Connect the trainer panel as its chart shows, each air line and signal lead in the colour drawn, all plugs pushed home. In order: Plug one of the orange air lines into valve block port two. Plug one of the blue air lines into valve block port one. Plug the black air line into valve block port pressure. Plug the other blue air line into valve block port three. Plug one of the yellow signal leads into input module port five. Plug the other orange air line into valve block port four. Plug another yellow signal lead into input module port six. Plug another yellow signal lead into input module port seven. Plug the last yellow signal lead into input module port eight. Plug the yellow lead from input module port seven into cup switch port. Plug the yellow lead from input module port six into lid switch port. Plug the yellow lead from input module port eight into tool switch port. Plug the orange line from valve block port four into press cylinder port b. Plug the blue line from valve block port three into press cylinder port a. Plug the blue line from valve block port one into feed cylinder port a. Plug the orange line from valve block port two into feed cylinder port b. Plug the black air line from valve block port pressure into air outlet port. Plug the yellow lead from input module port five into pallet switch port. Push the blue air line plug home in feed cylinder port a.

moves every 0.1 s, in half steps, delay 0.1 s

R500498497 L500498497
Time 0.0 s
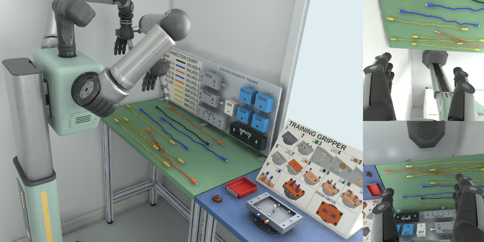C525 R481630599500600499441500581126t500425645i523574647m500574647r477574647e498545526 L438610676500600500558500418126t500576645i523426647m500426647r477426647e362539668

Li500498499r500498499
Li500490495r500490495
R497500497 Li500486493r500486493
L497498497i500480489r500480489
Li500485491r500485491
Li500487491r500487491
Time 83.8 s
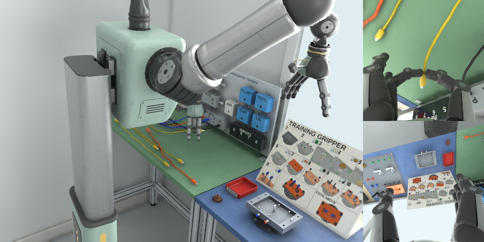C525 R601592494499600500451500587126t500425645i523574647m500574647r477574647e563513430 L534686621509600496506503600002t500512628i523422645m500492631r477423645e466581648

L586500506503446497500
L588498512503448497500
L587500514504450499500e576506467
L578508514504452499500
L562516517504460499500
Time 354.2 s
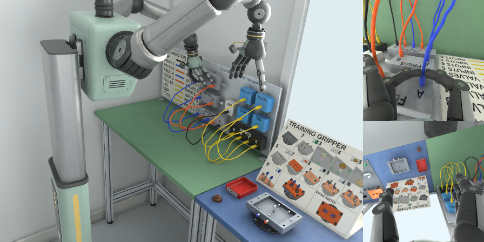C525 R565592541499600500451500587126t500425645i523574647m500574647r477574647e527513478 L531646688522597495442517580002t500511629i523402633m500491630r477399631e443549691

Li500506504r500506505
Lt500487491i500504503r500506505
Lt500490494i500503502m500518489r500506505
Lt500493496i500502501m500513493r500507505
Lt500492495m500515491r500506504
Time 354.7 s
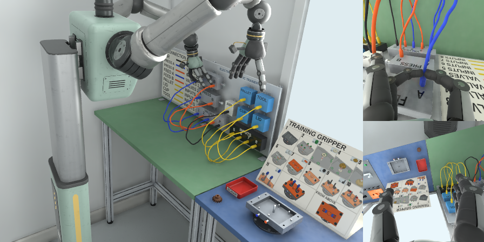C525 R565592541499600500451500587126t500425645i523574647m500574647r477574647e527513478 L531645688522597495442517580001t500511628i523413641m500493630r477408638e443549691

Lt500490494m500518489
Lt500488492m500520486r500503502
Lt500487491i500495497m500522484r500503502
Lt500485490m500524482
Lt500485489m500525481
Lr500501500
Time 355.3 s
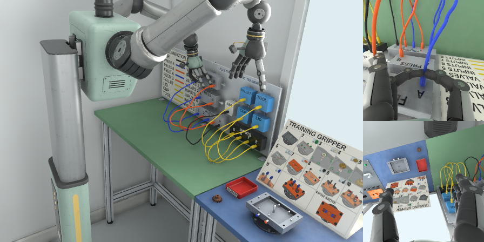C525 R565592541499600500451500587126t500425645i523574647m500574647r477574647e527513478 L531645688522597495442517580000t500511628i523413641m500493630r477413641e443549691

Li500494496r500494496
Li500494496r500485489
Li500494496
Li500494495r500487488
Li500494495r500493494
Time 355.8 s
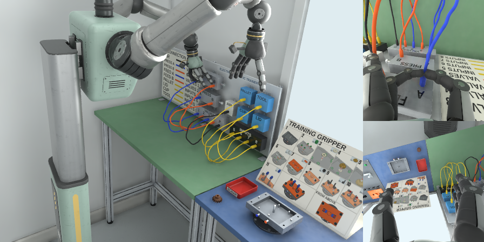C525 R565592541499600500451500587126t500425645i523574647m500574647r477574647e527513478 L531645688522597495442517580000t500511628i523405635m500493630r477399631e443549691

Li500493494r500497497
Li500493494r500499499
hold
hold
hold
L502498503
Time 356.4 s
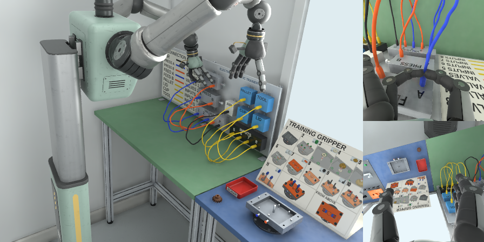C525 R565592541499600500451500587126t500425645i523574647m500574647r477574647e527513478 L531645688522597495442517580000t500511628i523397629m500493630r477397629e443549691

L505496506
L509496509
L511496509r500501501
L513496511
hold
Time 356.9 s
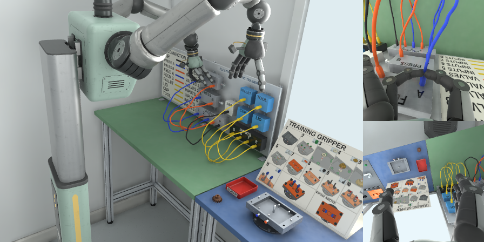C525 R564591541499600500451500587126t500425645i523574647m500574647r477574647e527513478 L531645688522598495442517580000t500511628i523397629m500493630r477398630e445549690

hold
L511498509
hold
L511498512
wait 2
L511496509
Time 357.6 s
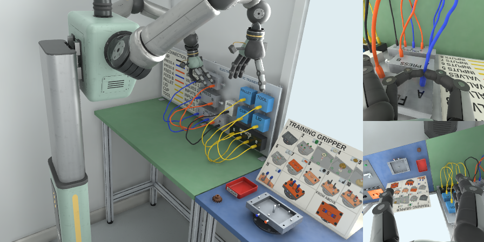C525 R565591541499600500451500587126t500425645i523574647m500574647r477574647e527513478 L531645688522598495442517580000t500511628i523397629m500493630r477398630e445550690

hold
L511494509
hold
hold
hold
hold
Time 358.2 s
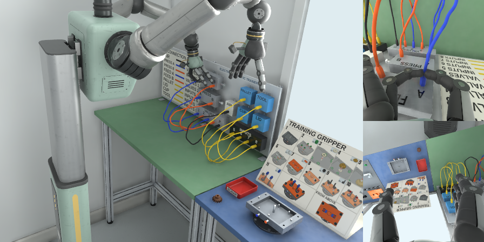C525 R565591541499600500451500587126t500425645i523574647m500574647r477574647e527513478 L531645688522598495442517580000t500511628i523397629m500493630r477398630e445549690

L509496509t500503501m500494501r500499499
L508496507t500507501m500489501
L502496503t500512501m500484500
L489494495t500515500m500483499
L482478493t500515500m500488500e488486501
L479460491t500508500m500495500e483478500
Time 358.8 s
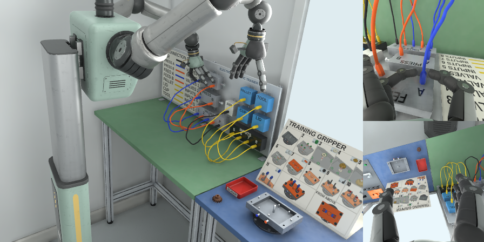C525 R566592542499600500451500587126t500425645i523574647m500574647r477574647e527513478 L531644689522597495442517580028t500523629i523397629m500477630r477397629e443548691

L472448488502500499500t500503500e477476502
L465446483503500498500e468474504
L462452471506500498500t500499500
L459462458508498497500
L476472440509498496500
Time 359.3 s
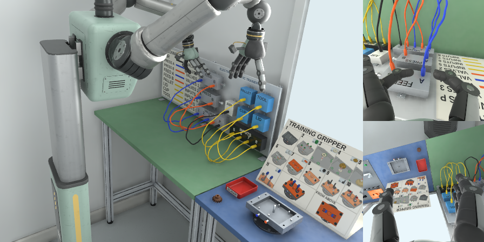C525 R565592541499600500451500587126t500425645i523574647m500574647r477574647e527514478 L523632684524597499442515580036t500528629i523397629m500474630r477397629e432541692

L496482424512500496500
L516490414512500496500
L527494408511498495500e564478468
L528498410511498495500e571476461
L528496410511498495500e576478455
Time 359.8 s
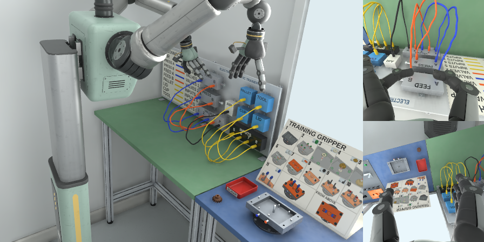C525 R565592541499600500451500587126t500425645i523574647m500574647r477574647e527514478 L525628662529595510442510581036t500527629i523397629m500474630r477397629e444536686

L527494411511498495500e578482451
L526490414511500495500e576478442
L524478421511500495500
L523462426511498495500
L521452433511498495500
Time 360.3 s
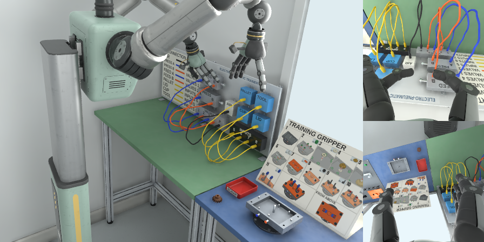C525 R565592541499600500451500587126t500425645i523574647m500574647r477574647e527513478 L534623637534592521441503580036t500527629i523397629m500474630r477397629e462528670

L517450438511498495500e534454428
L511458457508500497500e517450435
L506472474505500496500e508468457
L502486489
L497496500500500500500
